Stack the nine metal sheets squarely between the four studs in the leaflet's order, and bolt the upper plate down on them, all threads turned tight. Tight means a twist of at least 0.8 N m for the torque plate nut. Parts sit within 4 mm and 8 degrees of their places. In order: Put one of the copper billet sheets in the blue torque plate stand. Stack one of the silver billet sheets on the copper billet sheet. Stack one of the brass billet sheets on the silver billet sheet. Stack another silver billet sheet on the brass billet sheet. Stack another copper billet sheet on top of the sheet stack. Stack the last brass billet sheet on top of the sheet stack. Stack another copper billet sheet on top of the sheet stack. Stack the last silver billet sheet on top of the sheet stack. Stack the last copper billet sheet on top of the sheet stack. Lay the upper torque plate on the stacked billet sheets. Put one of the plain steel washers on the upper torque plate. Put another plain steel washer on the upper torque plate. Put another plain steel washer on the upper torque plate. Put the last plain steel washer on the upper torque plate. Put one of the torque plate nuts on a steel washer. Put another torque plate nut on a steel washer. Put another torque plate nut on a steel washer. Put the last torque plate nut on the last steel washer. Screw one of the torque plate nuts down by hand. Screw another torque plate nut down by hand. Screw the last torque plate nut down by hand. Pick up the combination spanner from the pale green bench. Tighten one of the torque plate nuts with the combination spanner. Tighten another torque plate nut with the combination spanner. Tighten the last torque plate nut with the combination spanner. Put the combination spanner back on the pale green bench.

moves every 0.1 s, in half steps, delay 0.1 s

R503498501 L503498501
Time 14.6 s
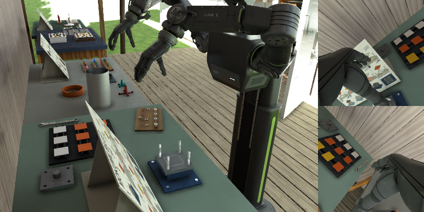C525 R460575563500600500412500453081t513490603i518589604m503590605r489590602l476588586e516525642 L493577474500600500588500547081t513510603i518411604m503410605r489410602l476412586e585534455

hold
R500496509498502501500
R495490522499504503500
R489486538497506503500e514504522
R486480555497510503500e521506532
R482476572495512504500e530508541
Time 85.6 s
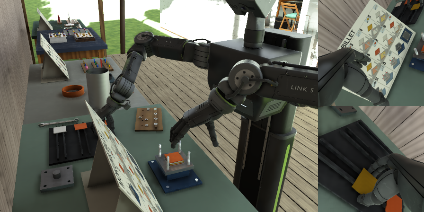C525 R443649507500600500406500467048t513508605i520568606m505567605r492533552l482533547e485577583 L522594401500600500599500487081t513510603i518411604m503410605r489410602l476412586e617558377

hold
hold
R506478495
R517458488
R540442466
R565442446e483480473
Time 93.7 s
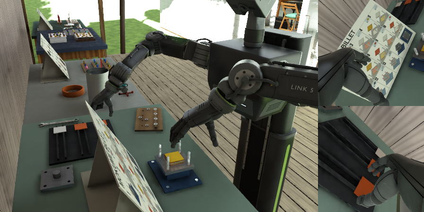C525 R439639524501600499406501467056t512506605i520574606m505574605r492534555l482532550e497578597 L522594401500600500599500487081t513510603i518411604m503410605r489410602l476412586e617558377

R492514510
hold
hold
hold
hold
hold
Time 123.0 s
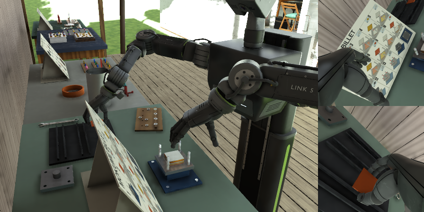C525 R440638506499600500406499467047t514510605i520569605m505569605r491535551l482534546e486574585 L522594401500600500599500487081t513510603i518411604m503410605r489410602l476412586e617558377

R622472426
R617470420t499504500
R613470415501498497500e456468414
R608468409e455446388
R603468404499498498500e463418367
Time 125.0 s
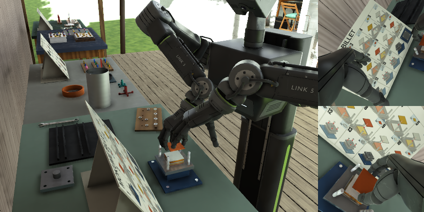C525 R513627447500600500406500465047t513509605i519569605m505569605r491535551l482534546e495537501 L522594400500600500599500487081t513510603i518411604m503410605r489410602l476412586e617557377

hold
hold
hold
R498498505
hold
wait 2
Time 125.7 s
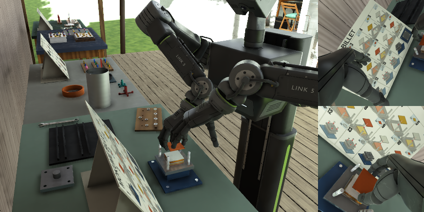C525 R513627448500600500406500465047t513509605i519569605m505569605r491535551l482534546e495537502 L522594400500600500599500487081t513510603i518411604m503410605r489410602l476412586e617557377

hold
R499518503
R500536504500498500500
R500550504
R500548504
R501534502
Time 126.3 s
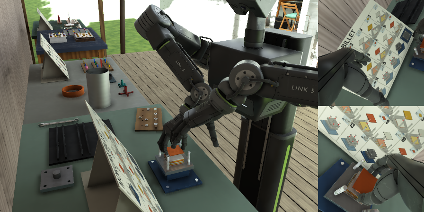C525 R512632448500600500407500464047t513509605i519569605m505569605r491535551l482534546e495540500 L522594400500600500599500487081t513510603i518411604m503410605r489410602l476412586e617557377

Rt499504500i501498500m500499500
Rt500501500i500499500
R502500504t500499500i500501500m500501500
Rt500498500i499502500
Rt500498500i500502500m500502500
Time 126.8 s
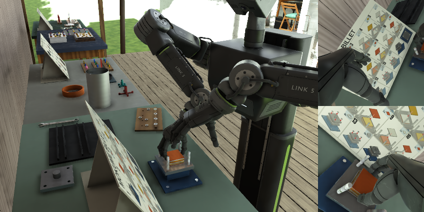C525 R512636448500600500407500464049t513508605i520570605m505570605r491535551l482534546e494543497 L522594400500600500599500487081t513510603i518411604m503410605r489410602l476412586e617557377

Rt500497500i500503500m500503500
hold
Rr500500502l500499502
Ri500501500m500501500r500499503
Rl500499503
Rr500499502l501499502
Rr500500502l501500501
Rl501500501
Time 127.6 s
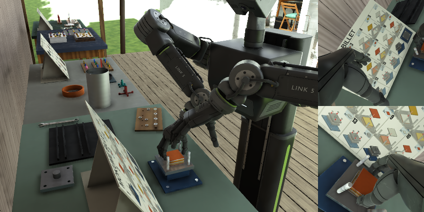C525 R512636448500600500407500464055t513505605i520573605m505573605r491534555l482533549e494543497 L522594400500600500599500487081t513510603i518411604m503410605r489410602l476412586e617557377

Rl500500501
hold
R499490503 L492498497
R499474503e507480510 L473498484
R499454503 L448500469
R501436502 L426500455
R502432504 L422502450
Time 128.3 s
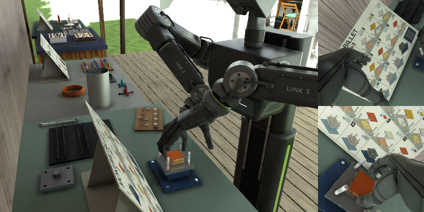C525 R512631448500600500407500464056t513505605i520573605m505573605r491534555l482533550e495540499 L517595397500600500599500487081t513510603i518411604m503410605r489410602l476412586e614556377

R502438504e513458529 L429500456
R502456504e517464518 L449500471
L474498486
hold
hold
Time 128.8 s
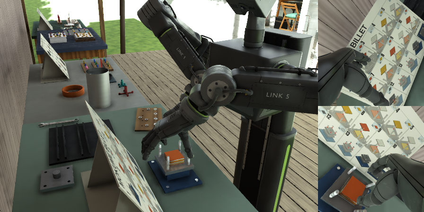C525 R512621448500600500407500464056t513505605i520573605m505573605r491534555l482533550e497532504 L505595389500600500599500487081t513510603i518411604m503410605r489410602l476412586e602555377

hold
L499498503
B500499501
B497491511
B493476528
B489462546
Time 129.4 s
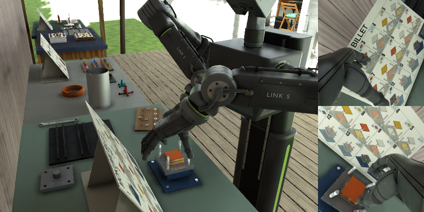C525 R513621448500600500407500463056t513505605i520573605m505573605r491534555l482533550e497532505 L506595389500600500599500488081t513510603i518411604m503410605r489410602l476412586e603555378

R500496513498500501500 B486454556
B486453556
B488461546
L501504493 B493476529
hold
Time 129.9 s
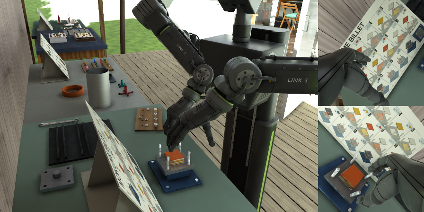C525 R517621458500600499415500447056t513505605i520573605m505573605r491534555l482533550e491532509 L520594399500600499600500506081t513510603i518411604m503410605r489410602l476412586e618555404

hold
hold
hold
hold
hold
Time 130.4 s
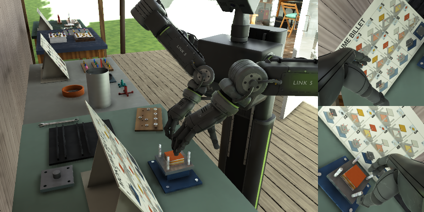C525 R517621456500600500416500446056t513505605i520573605m505573605r491534555l482533550e491532509 L522595397500600500600500508081t513510603i518411604m503410605r489410602l476412586e619555406

hold
hold
hold
hold
hold
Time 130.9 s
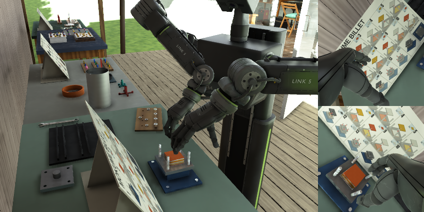C525 R517621457500600500416500446056t513505605i520573605m505573605r491534555l482533550e491532509 L522595398500600500600500508081t513510603i518411604m503410605r489410602l476412586e619555406

hold
hold
Ri500501500
Rt500496500i499504500m499490497
Rt500491500i496510500m499474486
Rt500487499i494513499m499468470
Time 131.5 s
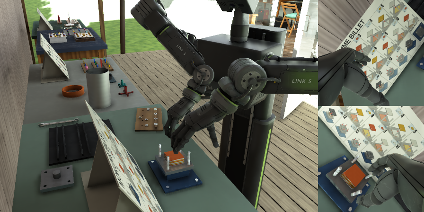C525 R517621457500600500416500446056t513505605i519575605m505571605r491534555l482533550e491532509 L522595398500600500600500508081t513510603i518411604m503410605r489410602l476412586e619555406

Rt500488498i494511498m501475463
hold
Rm501497491
Rm500500496
Rm500500497
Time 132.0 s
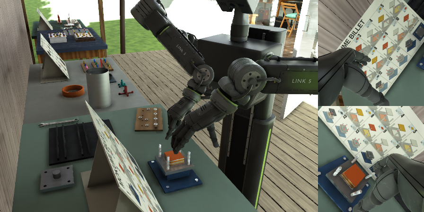C525 R517621457500600500416500446061t512490603i512589604m505537566r491534555l482533550e491532509 L522595398500600500600500508081t513510603i518411604m503410605r489410602l476412586e619555406

R489500501t500510501i500495501
R466502498500498500500t500516502i500490502
R434504491500496500500t500516501i500489501
R401508486500494500500t500513500i500487500
R377510486500492500500t500511500i500489500e439520554
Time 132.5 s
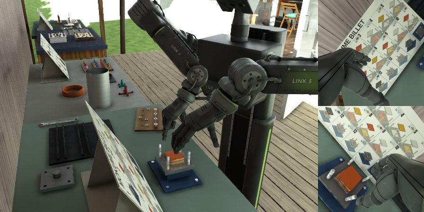C525 R511622456500600500417500444040t513505605i512578605m505537562r491534555l482533550e488533511 L522595398500600500600500508081t513510603i518411604m503410605r489410602l476412586e619555406

R364512492498492501500t500505500i500488500
R368510514498492501500t500505500i500495500e423538582
R386506554498492501500t500502500i500495500e409556610
R410504592498494501500t500502500e416552633
R434502620498494501500t500502500i500495500e431546648
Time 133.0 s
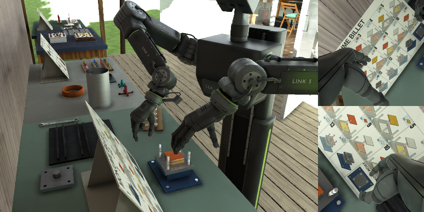C525 R485624458500600500420500440024t512514605i512565605m505537562r491534555l482533550e473539526 L522595398500600500600500508081t513510603i518411604m503410605r489410602l476412586e619555406

R440502618500494500500t500501500i500499500e448550651
R421502591e456570643
R394506551501496502500e465586620
R371510515501496502500e473588585
R362512491501496502500e483568545
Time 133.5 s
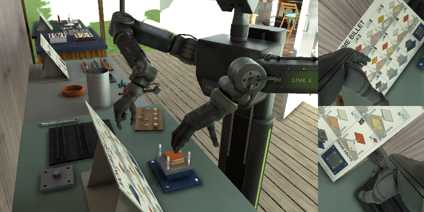C525 R468624476500600499423500436022t513515605i513563605m505536562r491534555l482533550e461551556 L522595398500600500600500508081t513510603i518411604m503410605r489410602l476412586e619555406

R358512479500496500500e490544516
R359510475500496500500e493524494
R360508474e494516478
R360508474499496503500e494514463
R360508472e494516454
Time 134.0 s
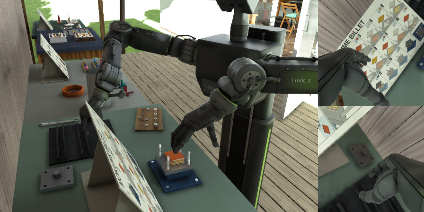C525 R439627472501600501425501434022t513515605i513563605m505536562r491534555l482533550e459561561 L522595398500600500600500508081t513510603i518411604m503410605r489410602l476412586e619555406

R362510467497496503500e494520439
R368512457497496503500
R394516436497496503500
R438524408497496503500
R487532385496496502500
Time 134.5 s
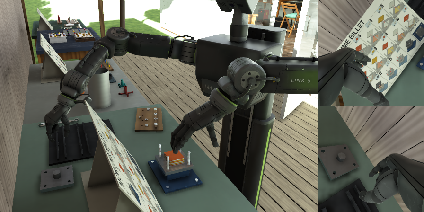C525 R412631463501600501427501432022t513515605i513563605m505536562r491534555l482533550e458566549 L522595398500600500600500508081t513510603i518411604m503410605r489410602l476412586e619555406

R526536374498496501500e528538368
R542540386498496501500
R541542411
R530538445497498503500
R517524470
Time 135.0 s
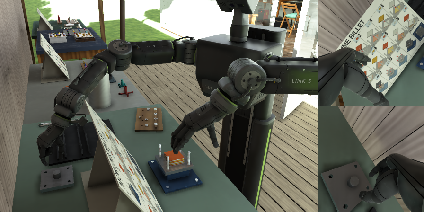C525 R415639442501600501429501430022t513515605i513563605m505536562r491534555l482533550e462574526 L522595398500600500600500508081t513510603i518411604m503410605r489410602l476412586e620555406

hold
hold
hold
hold
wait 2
R503498503
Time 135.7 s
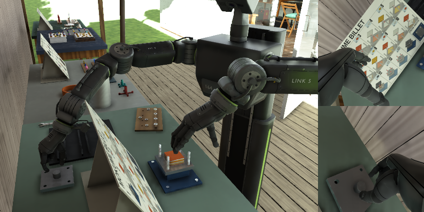C525 R416641439500600500429500430022t513515605i513563605m505536562r491534555l482533550e463576522 L522595398500600500600500508081t513510603i518411604m503410605r489410602l476412586e620555406

R505498502
hold
hold
hold
R502514504
R503530505
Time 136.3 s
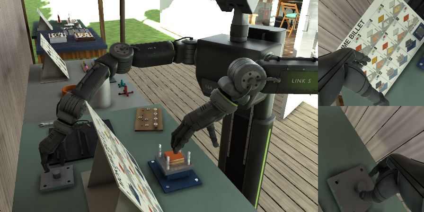C525 R417641439500600500429500430022t513515605i513563605m505536562r491534555l482533550e463576522 L522595398500600500600500508081t513510603i518411604m503410605r489410602l476412586e620555406

R503542505502500499500
R503542505
R502528504
hold
hold
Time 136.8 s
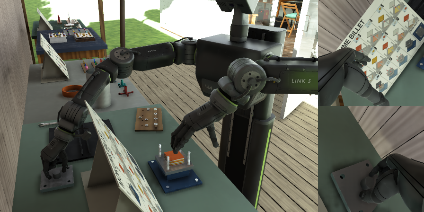C525 R417649439500600501429501430022t513515605i513563605m505536562r491534555l482533550e464580521 L522595398500600500600500508081t513510603i518411604m503410605r489410602l476412586e620555406

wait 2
R503500503t500503500i500497500
Rt500508500i500491500
Rt500512500i500488500
Rt500512500i501488500
Rt500504499i501494499
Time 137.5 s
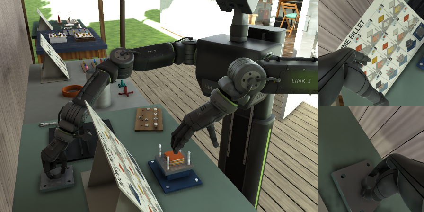C525 R417649439500600500429500430012t513522605i512557606m505536562r491534555l482533550e464580521 L522595398500600500600500508081t513510603i518411604m503410605r489410602l476412586e620555406

Rt502518493i504479492m500500498r500500498l501501498
Rt504532483i507466481m500500497l501500498
Rt505538478i507462475r500500498l501500498
Rt505537479i507463476m500500497r500500498l500500498
Rt505539477i508461475r500500498
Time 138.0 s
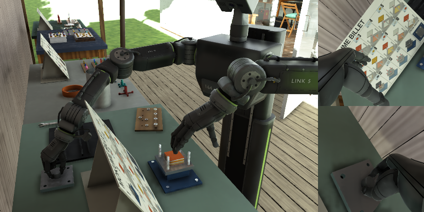C525 R417649439500600500429500430008t513525604i513554605m505537559r491534553l482533548e464580521 L522595398500600500600500508081t513510603i518411604m503410605r489410602l476412586e620555406

Rt505538478m500500497r500500498l500500498
R501498502t506538478r500500498l501501498
hold
Rm500500498r500500498l500501498
hold
R501494502m500500498r500501498l500500498
R501486502
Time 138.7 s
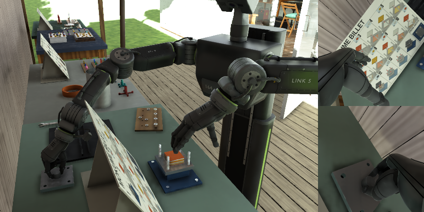C525 R417649440500600500429500430007t513526604i513555605m505537555r492534549l482534544e464581521 L522595398500600500600500508081t513510603i518411604m503410605r489410602l476412586e620555406

R501478502
R501472502m500501499r500501499l500501500
R503470503
hold
R504478505
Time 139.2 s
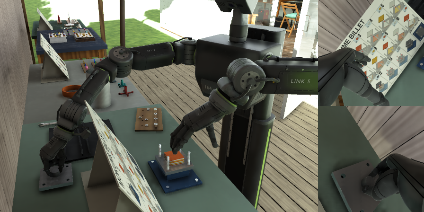C525 R417647439500600501429501430008t513526604i513555605m505538553r492536548l482535543e464579521 L522595398500600500600500508081t513510603i518411604m503410605r489410602l476412586e620555406

hold
hold
R503490503
R504488505
R500470513
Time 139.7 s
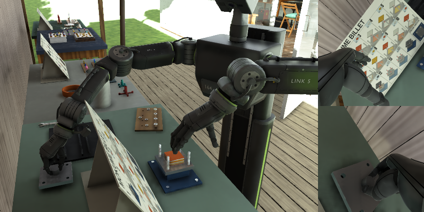C525 R417646439500600501429501430008t513526604i513555605m505538553r492536548l482535543e463578522 L522595398500600500600500508081t513510603i518411604m503410605r489410602l476412586e620555406

R494452529e490472527
R482444557e481464550
R470448584e477464574
R463454601e477470585
R460458609500498500500e478482591
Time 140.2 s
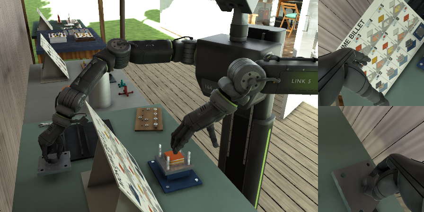C525 R413638448500600500429500430008t513526604i513555605m505538553r492536548l482535543e461573529 L522595398500600500600500508081t513510603i518411604m503410605r489410602l476412586e620555406

R459462611e484484591
R463460612e487490592
R479456608e494482593
R505448601e500476597
R543444575e506472590
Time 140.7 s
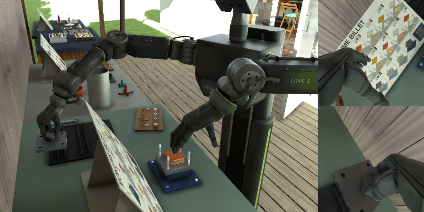C525 R405631471500600500429500429008t513526604i513555605m505538553r492536548l482535543e457569550 L521595398500600500600500508081t513510603i518411604m503410605r489410602l476412586e620555406

R577442548e510468575
R602442521499498498500
R612444508
R615446502
R615448502
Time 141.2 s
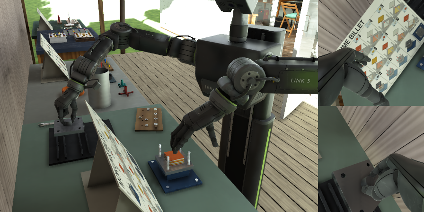C525 R421621479500600500430500429008t513526604i513555605m505538553r492536548l482535543e459563566 L522595398500600500600500508081t513510603i518411604m503410605r489410602l476412586e620555406

R616448499
R616446499e509474509
R616446499502498499500e508470503
R616446499e508468498
R617448501e507468492
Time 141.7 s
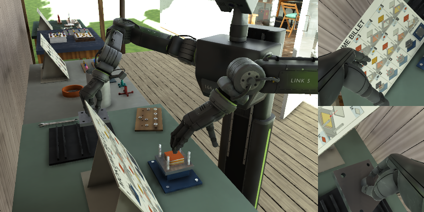C525 R444612479500600500430500429008t513526604i513555605m505538553r492536548l482535543e461559571 L522595398500600500600500508081t513510603i518411604m503410605r489410602l476412586e620555406

R617448501e508466488
R615448502e509462481
R615448500e508458474
R616448498e511450466
R614454494e521432455
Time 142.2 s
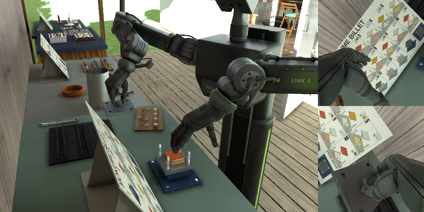C525 R467603479500600500430500428008t513526604i513555605m505538553r492536548l482535543e463552570 L522595398500600500600500508081t513510603i518411604m503410605r489410602l476412586e619555406

R602474473e522432433
R583496451500498500500e518444410
R550524427e509472395
R517546413e502498394
R493560408e498518395
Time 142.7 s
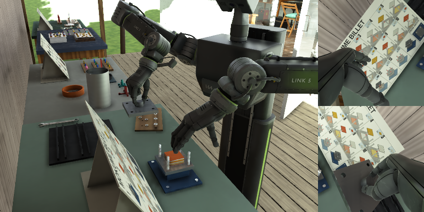C525 R484601470500600500431500428008t513526604i513555605m505538553r492536548l482535543e466541556 L522595398500600500600500508081t513510603i518411604m503410605r489410602l476412586e619555406

R484564408e498528400
R494558410e504530399
R514548415e512526402
R548520441498498501500e522508417
R579488470e529488438
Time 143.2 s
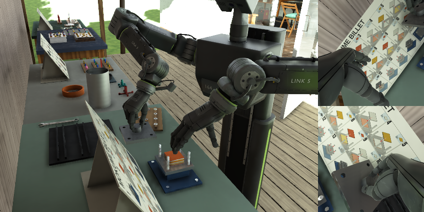C525 R483615451500600501431501428008t513526604i513555605m505538553r492536548l482535543e466545534 L522595398500600500600500508081t513510603i518411604m503410605r489410602l476412586e620555406

R603466499e535468456
R612464515e550448460
R607492513500498500500e553458447
R596524502e551482433
R576544494e537506432
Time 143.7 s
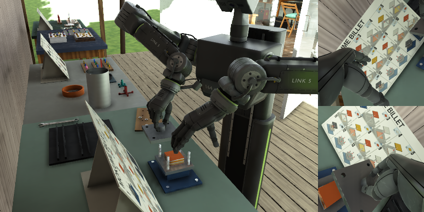C525 R504612450500600500432500427008t513526604i513555605m505538553r492536548l482535543e475539523 L522595398500600500600500508081t513510603i518411604m503410605r489410602l476412586e620555406

R555548490499498498500e526520442
R531532495e515516465
Re504510485
hold
hold
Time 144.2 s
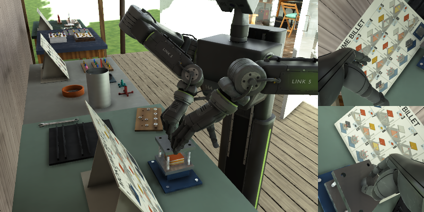C525 R513620448500600500432500426008t513526604i513555605m505538553r492536548l482535543e480541513 L522595398500600500600500508081t513510603i518411604m503410605r489410602l476412586e619555406

hold
hold
hold
hold
hold
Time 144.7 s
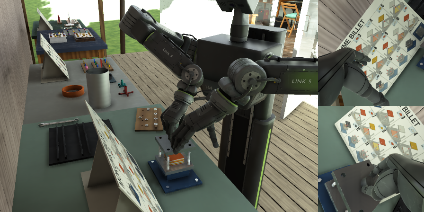C525 R513620448500600500432500426008t513526604i513555605m505538553r492536548l482535543e480541512 L522595398500600500600500508081t513510603i518411604m503410605r489410602l476412586e620555406

R500492504
hold
hold
R500496504
R500500504500498500500
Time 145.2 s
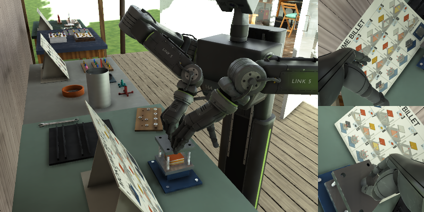C525 R513620448500600500432500426008t513526604i513555605m505538553r492536548l482535543e480541513 L522595398500600500600500508081t513510603i518411604m503410605r489410602l476412586e620555406

R500504504
R499506503
R499508503500498500500
R499508503
R500508504
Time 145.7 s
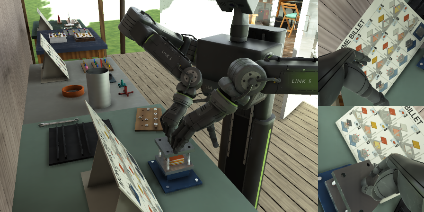C525 R512623448500600501433501426008t513526604i513555605m505538553r492536548l482535543e479542512 L522595398500600500600500508081t513510603i518411604m503410605r489410602l476412586e620555406

R502508504
R502508504
R502508504
R500506504
R500506504
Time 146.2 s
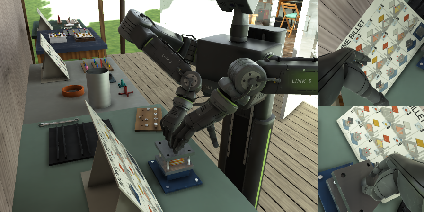C525 R512626448500600501434501425008t513526604i513555605m505538553r492536548l482535543e479544511 L522595398500600500600500508081t513510603i518411604m503410605r489410602l476412586e620555406

R500506504e502506495
R502508504e503506492
R502508504e505508491
R502508504e503510492
R500508504e500508496
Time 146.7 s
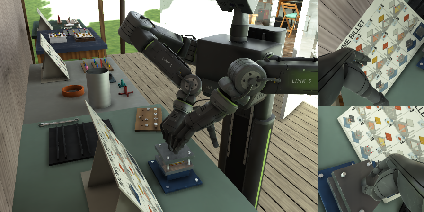C525 R512629448500600501434501425008t513526604i513555605m505538553r492536548l482535543e479546510 L522595398500600500600500508081t513510603i518411604m503410605r489410602l476412586e620555406

R499508503e500508496
R499504503e502508495
Re501504497
hold
hold
R499494503
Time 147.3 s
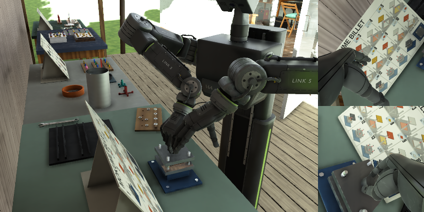C525 R512631448500600500433500425008t513526604i513555605m505538553r492536548l482535543e479547509 L522595398500600500600500508081t513510603i518411604m503410605r489410602l476412586e619555406

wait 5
R502494504
hold
Rt505537480i508461476r500501499
R499498503t502519493i503479492
Rt500499500i500500501r500499500
Ri500501500r500499501
R500498504t500499500i500502500
Rt500499499i500501499
